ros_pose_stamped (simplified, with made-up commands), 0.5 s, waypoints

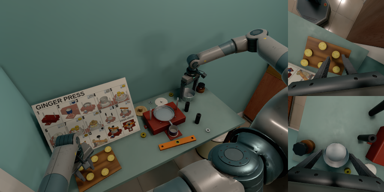R 617 -227 42, 0 0 -100, -5 100 0, 117. L 491 560 53, 0 0 -100, -42 91 0, 49. Base. Camera 52 491 841, 62 -39 -68, -56 -83 -4
right_pose: {position: {x: 0.6167, y: -0.2274, z: 0.0423}, orientation: {x: 0.026, y: -1.000, z: 0.002, w: 0.002}}
right_gripper: {position: 0.1171}
left_pose: {position: {x: 0.4905, y: 0.5601, z: 0.0534}, orientation: {x: -0.215, y: 0.977, z: -0.001, w: 0.002}}
left_gripper: {position: 0.0488}
base: {forward: 0.0000, left: 0.0000, turn_left: 0.000}

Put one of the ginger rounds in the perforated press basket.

right_pose: {position: {x: 0.6165, y: -0.2271, z: 0.0372}, orientation: {x: 0.026, y: -1.000, z: 0.001, w: 0.000}}
right_gripper: {position: 0.0971}
left_pose: {position: {x: 0.4902, y: 0.5602, z: 0.0535}, orientation: {x: -0.215, y: 0.977, z: -0.001, w: 0.002}}
base: {forward: 0.0000, left: -0.0001, turn_left: 0.000}
